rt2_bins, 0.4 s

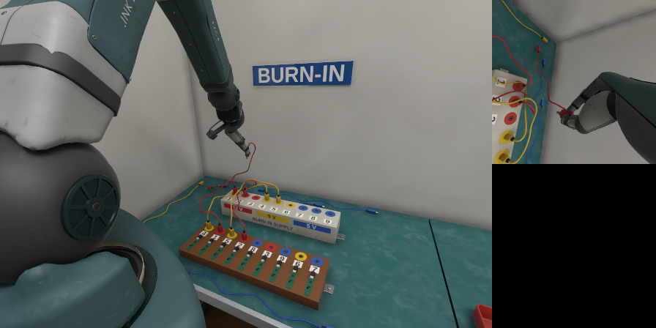R 588 301 238, 43 -25 -87, 40 91 -6, 0, tips 17 36 124, 16 58 126, 7 45 63. Base. Camera 62 -236 508, 64 66 -39, 70 -71 -6

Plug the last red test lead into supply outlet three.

0 130 112 61 125 126 125 255 128 128 128 128 128 128 128 128 128 128 128 128
